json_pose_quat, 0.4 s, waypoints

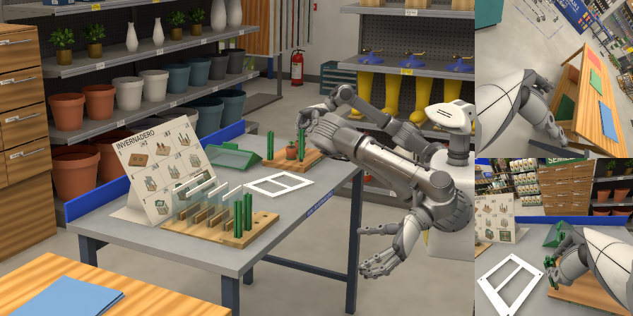R 621 -399 158, 17 62 -76, 96 -26 1, 5, tips 16 36 133, 18 65 134, 7 49 67, -11 46 60. L 283 544 158, 93 3 -36, 19 -88 43, 104, tips 9 10 133, 25 -112 135, 6 -113 135, -11 -113 131. Base. Camera 170 1956 865, 28 -91 -32, -96 -29 -1
{"right": {"position": [0.621, -0.399, 0.158], "rotation": [0.206, -0.746, -0.571, -0.275], "gripper": 0.005, "thumb": [0.016, 0.036, 0.133], "index": [0.018, 0.065, 0.134], "middle": [0.007, 0.049, 0.067], "ring": [-0.011, 0.046, 0.060]}, "left": {"position": [0.283, 0.544, 0.158], "rotation": [0.125, 0.798, 0.205, 0.553], "gripper": 0.104, "thumb": [0.009, 0.010, 0.133], "index": [0.025, -0.112, 0.135], "middle": [0.006, -0.113, 0.135], "ring": [-0.011, -0.113, 0.131]}, "base": [0.000, 0.000, 0.000]}

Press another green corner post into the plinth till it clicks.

{"right": {"position": [0.621, -0.401, 0.153], "rotation": [0.205, -0.747, -0.570, -0.273], "gripper": 0.000, "thumb": [0.021, 0.068, 0.118], "index": [0.023, 0.034, 0.118], "middle": [0.007, 0.048, 0.068]}, "left": {"position": [0.283, 0.544, 0.157], "rotation": [0.126, 0.798, 0.205, 0.553]}}
